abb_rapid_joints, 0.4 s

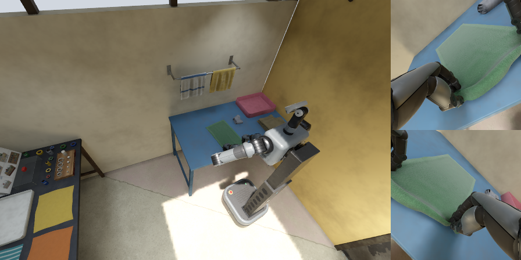R joints -3 36 -58 109 -19 -58 68, 394 -94 26, 0 -1 -100, 100 8 0, 0, tips 15 39 124, 24 49 125, 6 50 126, -13 47 121. L joints 27 54 -91 111 -14 -59 103, 392 120 19, 0 -1 -100, -100 6 0, 16, tips 17 -28 124, 25 -60 125, 6 -61 124, -14 -58 121. Torso joints 799. Base. Camera -289 944 1469, 56 -34 -75, -48 -88 5
T_ROB_R: MoveAbsJ [-3.1,35.8,-58.0,108.9,-19.4,-58.4,67.9], vmax, fine, tool0;
T_ROB_R: g_MoveTo 0.0;
T_ROB_R: Set_thumb [15.2,38.5,123.6];
T_ROB_R: Set_index [23.7,49.4,124.5];
T_ROB_R: Set_middle [5.6,50.0,125.8];
T_ROB_R: Set_ring [-12.6,47.4,121.2];
T_ROB_L: MoveAbsJ [27.0,54.4,-91.1,111.2,-14.4,-58.7,103.2], vmax, fine, tool0;
T_ROB_L: g_MoveTo 16.3;
T_ROB_L: Set_thumb [16.7,-27.9,123.6];
T_ROB_L: Set_index [24.7,-60.0,124.9];
T_ROB_L: Set_middle [5.6,-61.4,124.4];
T_ROB_L: Set_ring [-13.5,-58.0,121.5];
Set_torso [799.1];
Set_base [0.0,0.0,0.0];

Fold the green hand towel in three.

T_ROB_R: MoveAbsJ [-3.0,35.8,-58.0,108.8,-19.2,-58.4,67.8], vmax, fine, tool0;
T_ROB_R: Set_thumb [22.7,78.1,101.4];
T_ROB_R: Set_index [21.8,26.2,112.1];
T_ROB_R: Set_middle [5.6,35.5,117.7];
T_ROB_R: Set_ring [-13.1,47.3,121.2];
T_ROB_L: MoveAbsJ [28.3,54.1,-92.0,110.2,-13.7,-58.3,103.8], vmax, fine, tool0;
T_ROB_L: g_MoveTo 0.0;
T_ROB_L: Set_thumb [16.6,-36.2,123.8];
T_ROB_L: Set_index [23.4,-51.6,125.1];
T_ROB_L: Set_middle [5.6,-53.6,124.5];
T_ROB_L: Set_ring [-12.4,-50.0,121.3];
